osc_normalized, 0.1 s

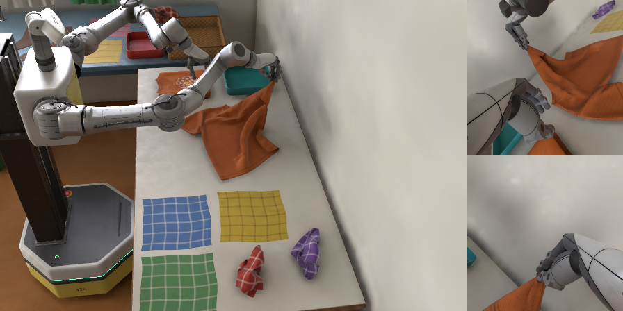R 901 32 225, 37 9 -92, 90 21 38, 0, tips 17 40 135, 25 53 135, 8 54 137, -11 51 131. L 615 178 144, 0 0 -100, -94 34 0, 33, tips 15 -26 134, 25 -75 136, 7 -75 135, -11 -75 131. Base. Camera 507 -1561 1288, 11 73 -68, 99 -13 2

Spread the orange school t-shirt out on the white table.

[0.030, -0.032, -0.047, 0.008, -0.010, -0.005, 1.00, 0.000, 0.000, 0.000, 0.000, 0.000, 0.000, 0.000, 0.000, 0.000, 0.000, 0.000, 0.000, 0.000, 0.000, 0.000, 0.000, 0.000, 0.000, 0.37, 0.000, 0.000, 0.000, 0.000, 0.000, 0.000, 0.000, 0.000, 0.000, 0.000, 0.000, 0.000, 0.000, 0.000, 0.000]
